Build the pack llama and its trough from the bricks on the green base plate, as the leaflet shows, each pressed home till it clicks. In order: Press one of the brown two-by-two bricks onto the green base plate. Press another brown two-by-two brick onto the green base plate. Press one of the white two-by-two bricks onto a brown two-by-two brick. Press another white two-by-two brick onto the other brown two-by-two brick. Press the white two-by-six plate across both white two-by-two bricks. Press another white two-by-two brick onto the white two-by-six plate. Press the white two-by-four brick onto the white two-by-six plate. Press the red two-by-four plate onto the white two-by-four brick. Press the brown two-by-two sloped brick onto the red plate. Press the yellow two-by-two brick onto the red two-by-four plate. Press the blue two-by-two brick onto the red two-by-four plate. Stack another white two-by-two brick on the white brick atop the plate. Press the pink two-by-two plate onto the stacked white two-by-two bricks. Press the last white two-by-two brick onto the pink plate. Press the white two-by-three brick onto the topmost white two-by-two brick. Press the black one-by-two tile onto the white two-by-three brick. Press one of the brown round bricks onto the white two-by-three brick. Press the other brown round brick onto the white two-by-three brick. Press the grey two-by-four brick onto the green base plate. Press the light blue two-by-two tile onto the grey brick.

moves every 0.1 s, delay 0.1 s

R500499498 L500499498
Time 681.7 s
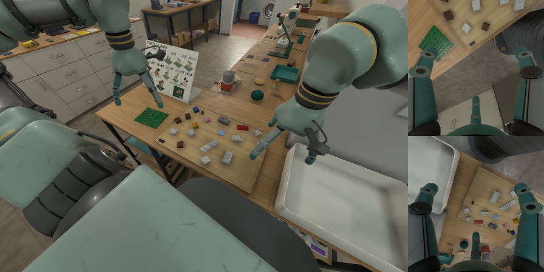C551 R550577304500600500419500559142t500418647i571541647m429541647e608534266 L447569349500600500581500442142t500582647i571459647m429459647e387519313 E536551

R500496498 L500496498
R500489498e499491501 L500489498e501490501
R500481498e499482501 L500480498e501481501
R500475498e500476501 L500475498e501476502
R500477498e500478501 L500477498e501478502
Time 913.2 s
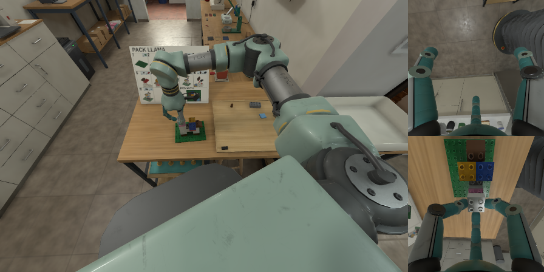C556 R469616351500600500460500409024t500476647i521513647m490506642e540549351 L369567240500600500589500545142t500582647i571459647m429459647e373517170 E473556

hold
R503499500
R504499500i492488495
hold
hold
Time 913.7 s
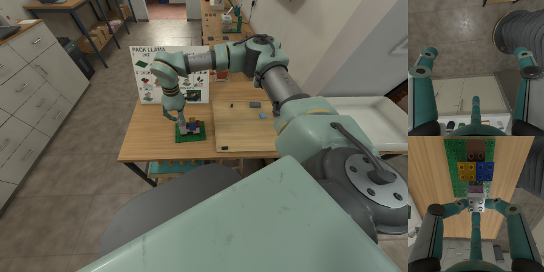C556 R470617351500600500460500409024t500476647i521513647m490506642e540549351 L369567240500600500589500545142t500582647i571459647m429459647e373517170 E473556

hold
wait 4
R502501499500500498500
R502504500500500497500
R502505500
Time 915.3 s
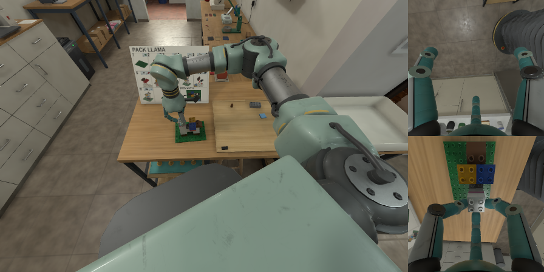C556 R470619351502600500460501409024t500476647i521513647m490506642e539550351 L369567240500600500589500545142t500582647i571459647m429459647e373517170 E473556

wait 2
R502503500
R502507499
R502510499
R502512499
Rt500511496i490486494m502499499
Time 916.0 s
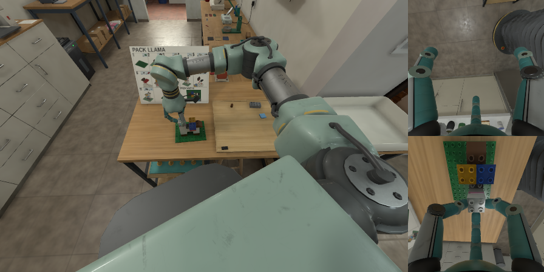C556 R470620351502600500460501409024t500476646i521513646m490506642e539551351 L369567241500600500589500545142t500582647i571459647m429459647e373517171 E473556

Rt500512496i489486494
R502503500t500513495i488485493m504498498
R502499500
R502498500i488484493
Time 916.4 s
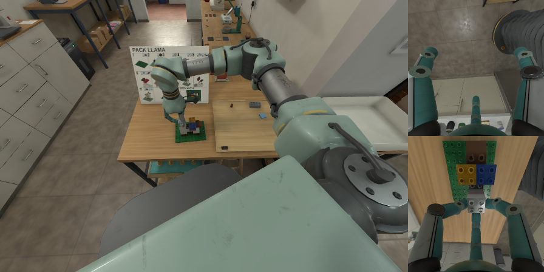C556 R470620352503600500460501408023t500477646i521513646m491505642e538551351 L369567241500600500589500545142t500582647i571459647m429459647e373517171 E473556

hold
hold
hold
R502498499t500510496i490490495m502499499
Rt500503499i497496499m501500500
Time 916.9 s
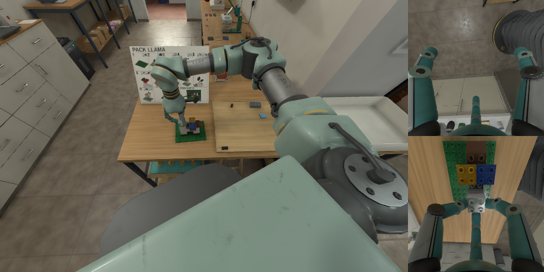C556 R470620351502600500460501408023t500476646i521513646m491506642e539551351 L369567240500600500589500545142t500582647i571459647m429459647e373517171 E473556

R501497499t500499500i501500500m499500500
R501494499t500498500i502501500m498501500
R501485499t500497500i503501500m497502500
R503473500t500496500i503501500m496503501
R512462502t500492500i507503500m487508503
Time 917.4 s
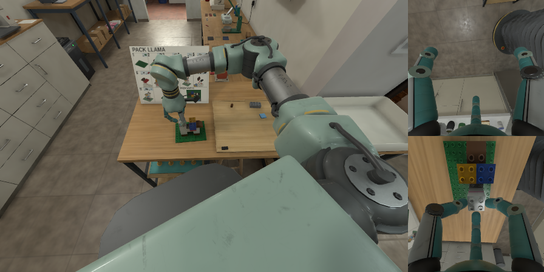C556 R470618351502600500460501409029t500473646i524514647m489507642e539550351 L369567240500600500589500545142t500582647i571459647m429459647e373517170 E473556

R525459505500499500500t500495500i504502500m486508503
R546470510500497500500t500497500m487507503
R565487514500495500500i501500500m492504502
R578503517500494500500
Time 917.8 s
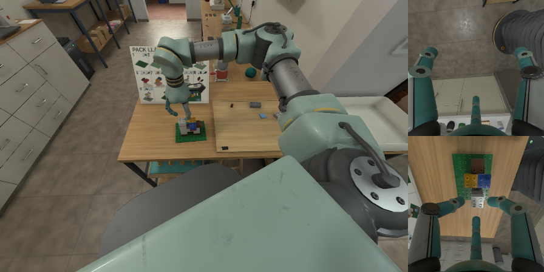C556 R481608354502600500462501408047t500467647i528516647m474515646e550542351 L369567240500600500589500545142t500582647i571459647m429459647e374517171 E473556

R584511518500493500500m497501501
R586515519500493500500
R586516518500493500500
R586516518500493500500
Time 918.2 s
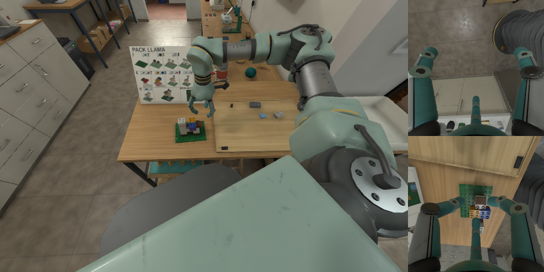C556 R505611359502600501468501405049t500467647i528516647m472516647e573544347 L369567240500600500589500545142t500582647i571459647m429459647e373517170 E473556

R586516518500493500500
R586516518500493500500
R586517518500493500500
R586517518500493500500
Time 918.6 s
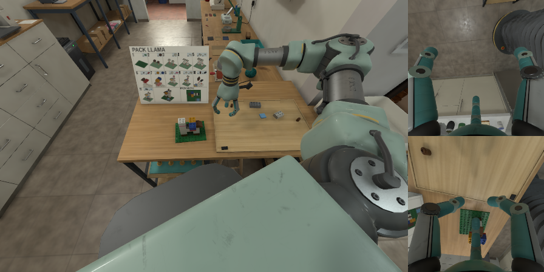C556 R530617365501600501475501403049t500467647i528516647m472516647e594546337 L369567240500600500589500545142t500582647i571459647m429459647e373517170 E473556

R586517518500493500500
R586516519500493500500
R586516518500493500500
R586516518500493500500
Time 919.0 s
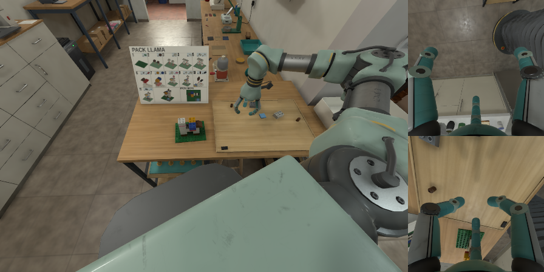C556 R556622371501600500482500402049t500467647i528516647m472516647e608549326 L369567241500600500589500545142t500582647i571459647m429459647e373517171 E473556

R586516518500493500500
R586516518500493500500
R585516518500493500500
R583517517500493500500
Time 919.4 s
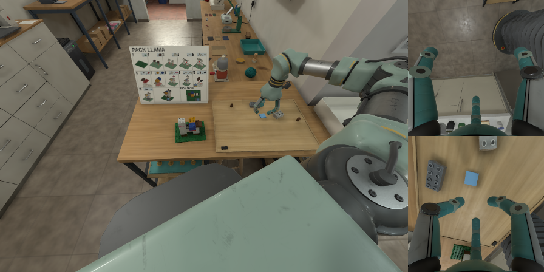C556 R581627377500600500489500401049t500467647i528516647m472516647e615551318 L369567241500600500589500545142t500582647i571459647m429459647e373517171 E473556

R578517516501494500500
R563517513
R544516509501497500500
R525512505e497500506
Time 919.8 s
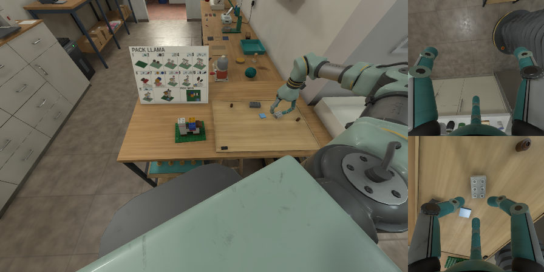C556 R601633381500600500495500400049t500467647i528516647m472516647e617552316 L369567241500600500589500545142t500582647i571459647m429459647e372517171 E473556

hold
hold
hold
hold
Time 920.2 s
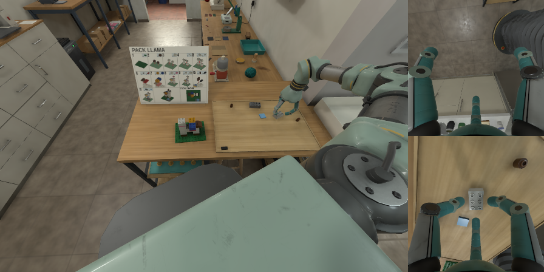C556 R604635382500600500496500400049t500467647i528516647m472516647e616552317 L369567241500600500589500545142t500582647i571459647m429459647e372517171 E473556

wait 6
R499498498
R498498498
hold
hold
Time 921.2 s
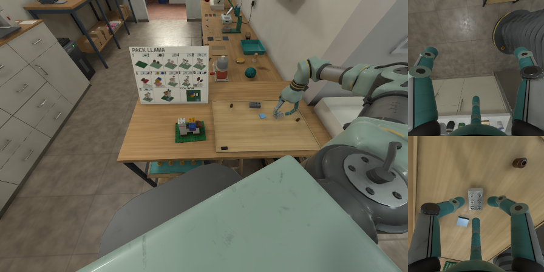C556 R604635382500600500496500400049t500467647i528516647m472516647e616552317 L369567241500600500589500545142t500582647i571459647m429459647e372517171 E473556

hold
R499503499
R499509498
R499514498500499500500
R499516498
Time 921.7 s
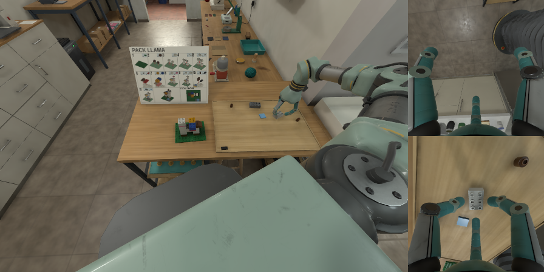C556 R604636382500600500496500400049t500467647i528516647m472516647e616552317 L369567241500600500589500545142t500582647i571459647m429459647e372517171 E473556

R499514499
R500511499
hold
hold
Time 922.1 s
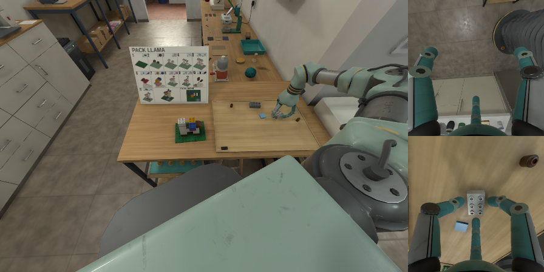C556 R604641382500600500496500400049t500467647i528516647m472516647e615554318 L369567241500600500589500545142t500582647i571459647m429459647e372517171 E473556

hold
hold
Rt500504500i496498500m504498500
Rt500509500i493496500m507496500
Rt500505499i493496498m507496498
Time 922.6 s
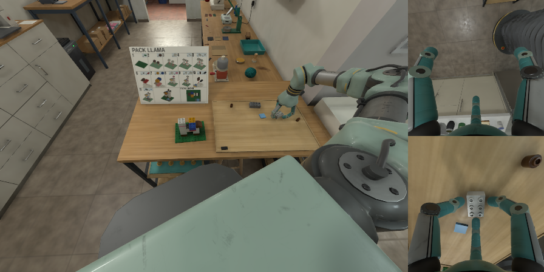C556 R604642382500600500496500400046t500469647i527516647m473515647e615554318 L369567241500600500589500545142t500582647i571459647m429459647e372517171 E473556

Rt500502500i498499500m502499500
Rm504498500
hold
hold
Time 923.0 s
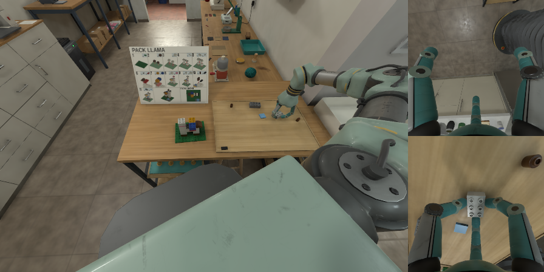C556 R604642382500600500496500400038t500473646i523514646m478513646e615554318 L369567241500600500589500545142t500582647i571459647m429459647e372517171 E473556

Rt500506498i492495497m506497497
Rt500514495i483490492m514492492
Rt500501500i499500500m500500501
Rt500507498i493495498m507495498
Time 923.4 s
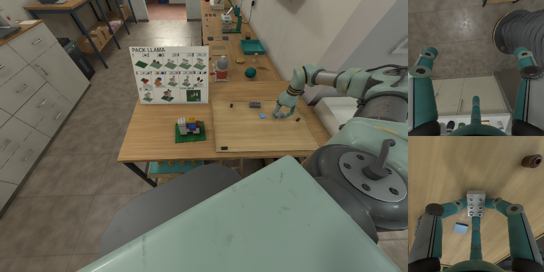C556 R604642382500600500496500400031t500475646i521513646m482510645e615554318 L369567241500600500589500545142t500582647i571459647m429459647e372517171 E473556

Rt500514494i486489493m515491493
R500498499t500519491i479485488m521487487
R500493499i480485488
R498487499t500517492m517491490
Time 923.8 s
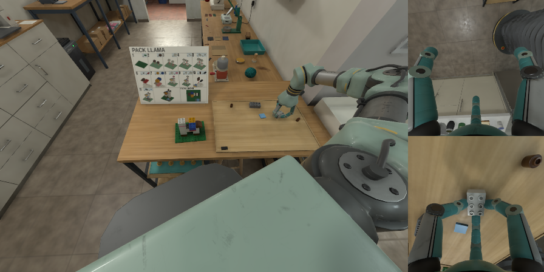C556 R604642382500600500496500400027t500476645i520513646m485508644e615554318 L369567241500600500589500545142t500582647i571459647m429459647e372517171 E473556

R487478496500501500500m516491491
R473472493500502500500i480485488
R453471488500504500500i480484487
R436472484500506500500
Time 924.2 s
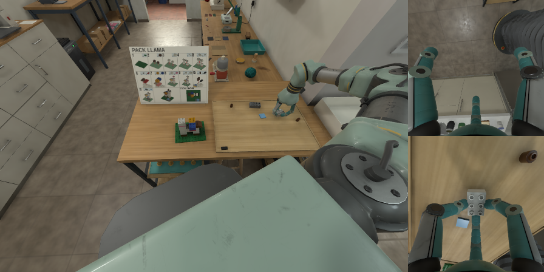C556 R601637381500600500496500400027t500476645i520513646m485508644e616552317 L369567241500600500589500545142t500582647i571459647m429459647e372517171 E473556

R423475481500507500500
R416476480500507500500
R414477479500507500500
R414477479500507500500e474492528 Le500500501
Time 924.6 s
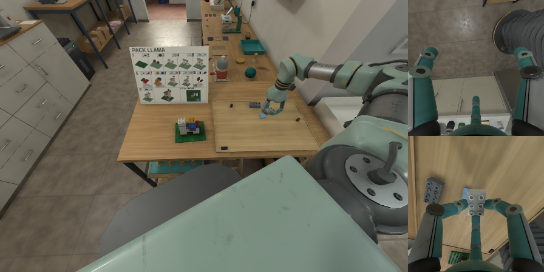C556 R580630377500600500489500401027t500476645i520513646m485508644e615551318 L369567241500600500589500545142t500582647i571459647m429459647e372517171 E473556

R414477479500507500500i481483487
R414477479500507500500
R415477478499507500500
R415477479499508500500
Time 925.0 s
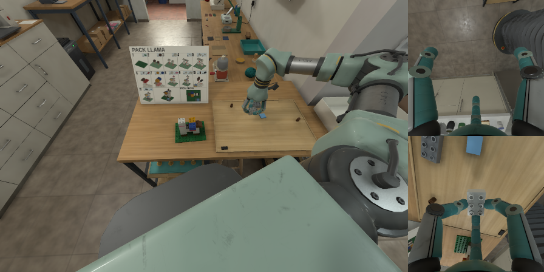C556 R555623371501600500482500402027t500476645i520512646m486508644e607548327 L369567241500600500589500545142t500582647i571459647m429459647e373517171 E473556

R415477478499508501500
R414477478500508501500e442490536
R414478478500507501500
R414477478500507500500t500518492i481482487
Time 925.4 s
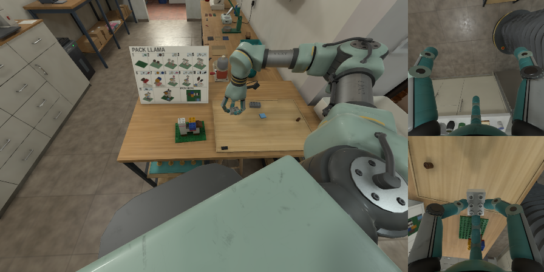C556 R526616364500600500473500404027t500476645i520512646m486508644e588545340 L369567241500600500589500545142t500582647i571459647m429459647e373517170 E473556

R415478478500507500500
R415477479500507500500
R415478479500507501500
R415480479500507501500
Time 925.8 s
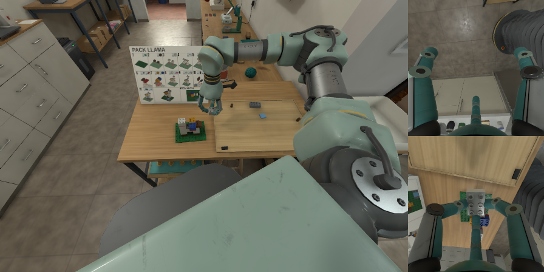C556 R503610359501600500467500405027t500476646i521512646m486508644e572543347 L369567240500600500589500545142t500582647i571459647m429459647e373517170 E473556

R417488479500507501500
R424498480
R444512485500504500500i481482487m514492492
R467520491
